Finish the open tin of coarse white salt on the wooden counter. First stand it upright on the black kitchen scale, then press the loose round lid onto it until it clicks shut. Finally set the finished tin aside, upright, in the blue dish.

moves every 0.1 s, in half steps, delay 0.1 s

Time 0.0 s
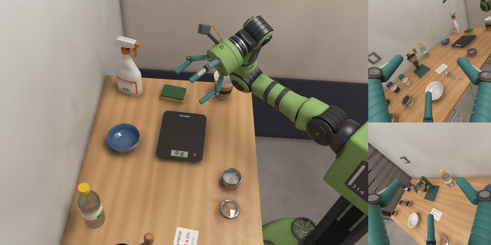C552 R510670410423534446443503582102e560715467 L586702299423510563563498578102e665755275

hold
R500496500 L500496500
R500486500e500486500 L500486500e500486500
R500472500e500472500 L500472500e500472500
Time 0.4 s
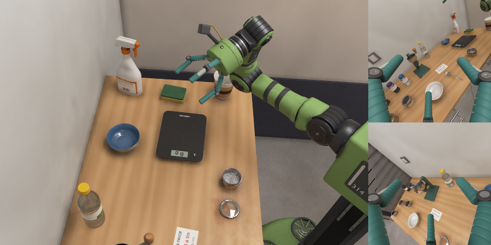C552 R510669410423534446443503582102e560715467 L586702299423510563563498578102e665755275

R500456500e500456500 L500454500e500456500
R500440500e500440500 L500440500e499442498
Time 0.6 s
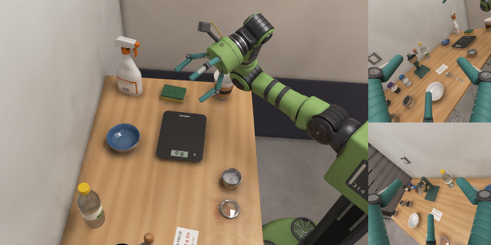C552 R510666410423534446443503582102e560712467 L586699299423510563563498578102e665752275

R500430500e500430500 L500430500e495434495
R500434500e500434500 L500434500e497436497
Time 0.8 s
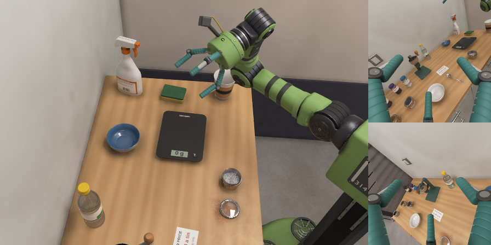C552 R510661410423534446443503582102e560706467 L586693299423510563563498578102e665747275

R500436500e500436500 L500436500e499438498
R500440500e500440500 L500440500e500440500
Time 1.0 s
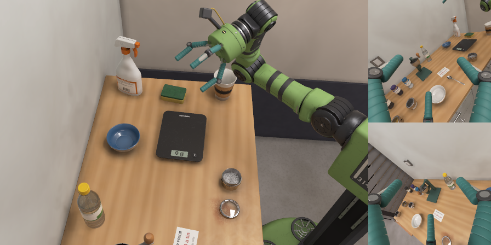C552 R510656410423534446443503582102e560701467 L586688299423510563563498578102e665742275

R500440500e500440500 L500440500e500440500
R500442500e500442500 L500442500e502442501
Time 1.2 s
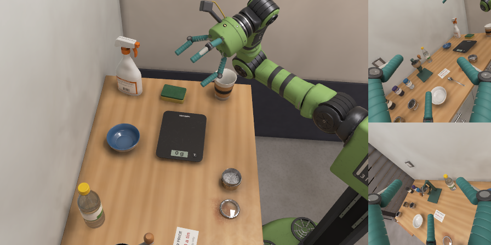C552 R510651410423534446443503582102e560697467 L586684299423510563563498578102e664737275

R500442500e500444500 L500444500e502442501
R500442500e500442500 L500442500e502442501
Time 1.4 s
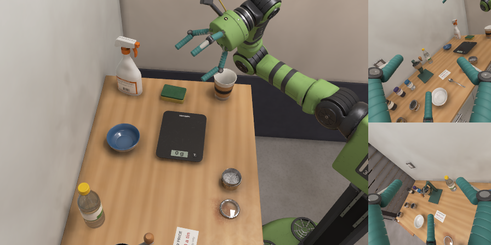C552 R510647410423534446443503582102e560692467 L586679299423510563563498578102e665733275

R500442500e500442500 L500442500e500442500
R500442500e500442500 L500442500e500442500
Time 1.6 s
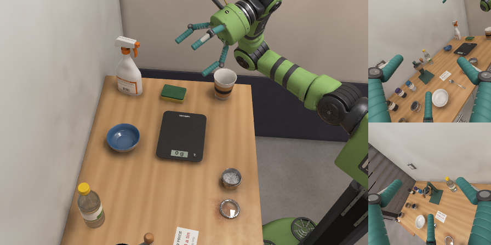C552 R510642410423534446443503582102e560688467 L586675299423510563563498578102e665728275

R500444500e500444500 L500444500e500444500
R500448500e500448500 L500448500e501446502
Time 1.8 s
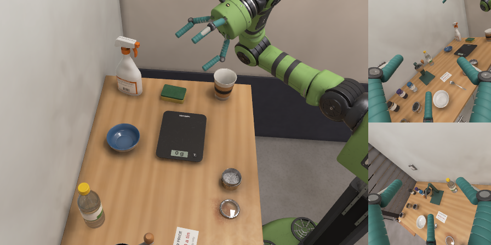C552 R510638410423534446443503582102e560683467 L586670299423510563563498578102e665724275

R500458500e501458498 L500458500e505454505
R500472500 L500472500e505468505
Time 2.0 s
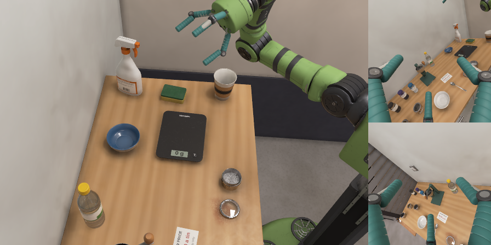C552 R510634410423534446443503582102e560679467 L586667299423510563563498578102e665720275

hold
hold
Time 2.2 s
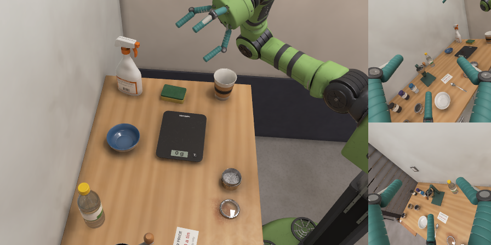C552 R510632410423534446443503582102e560678467 L586665299423510563563498578102e665718275

hold
hold
